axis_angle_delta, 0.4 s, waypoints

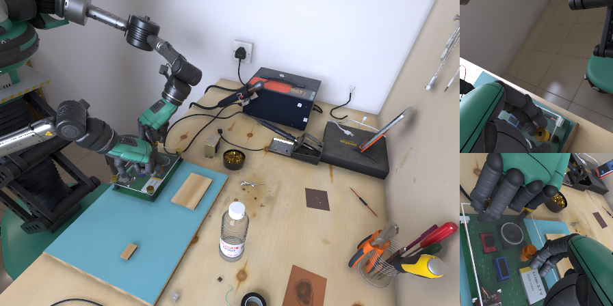R 548 -29 61, 1 -1 -100, 63 78 0, 47, tips 15 17 124, 24 79 125, 6 78 125, -10 41 65, -22 40 58. L 505 96 66, 1 -1 -100, 48 88 0, 16, tips 15 -29 123, 23 -61 125, 5 -59 125, -10 -41 56, -22 -41 52. Base. Camera 926 -400 558, -27 72 -64, 91 41 7

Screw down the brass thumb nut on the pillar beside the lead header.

right position: -0.1 -0.1 -0.9; rotation: -0.68 0.72 -0.13 0.2; gripper: 4.8; thumb: 0.0 -0.2 0.0; index: 0.0 0.0 0.0; middle: 0.0 0.0 0.0; ring: 0.0 0.0 0.0; little: 0.0 0.0 -0.1
left position: 0.1 0.0 0.0; rotation: 0.01 0.01 1.00 6.5; gripper: 1.5; thumb: 0.0 -0.2 0.0; index: 0.0 0.0 0.0; middle: 0.0 0.0 0.0; ring: 0.0 -0.1 0.0; little: 0.1 0.0 0.0
base: 0.0 0.0 0.0
